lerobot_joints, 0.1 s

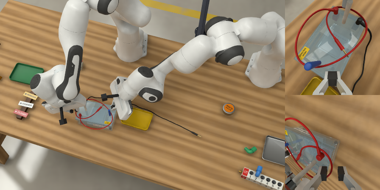R joints -20 23 -4 128 29 50 -60, 518 -513 881, -10 43 -90, 20 -88 -44, 21. L joints 52 55 6 86 -32 3 26, 457 -332 881, 30 -51 -81, -86 -51 0, 0. Camera 1333 62 2553, -50 -14 -86, -24 97 -2
{"right_j1.pos": -20.3, "right_j2.pos": 22.7, "right_j3.pos": -3.6, "right_j4.pos": 127.7, "right_j5.pos": 29.2, "right_j6.pos": 50.0, "right_j7.pos": -59.8, "right_grip.pos": 26, "left_j1.pos": 52.1, "left_j2.pos": 55.2, "left_j3.pos": 6.2, "left_j4.pos": 85.9, "left_j5.pos": -32.2, "left_j6.pos": 3.3, "left_j7.pos": 26.1, "left_grip.pos": 0}

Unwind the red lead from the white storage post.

{"right_j1.pos": -20.2, "right_j2.pos": 23.3, "right_j3.pos": -3.4, "right_j4.pos": 128.0, "right_j5.pos": 29.6, "right_j6.pos": 49.1, "right_j7.pos": -60.0, "right_grip.pos": 26, "left_j1.pos": 52.0, "left_j2.pos": 56.0, "left_j3.pos": 6.3, "left_j4.pos": 85.4, "left_j5.pos": -32.1, "left_j6.pos": 3.4, "left_j7.pos": 26.0, "left_grip.pos": 0}
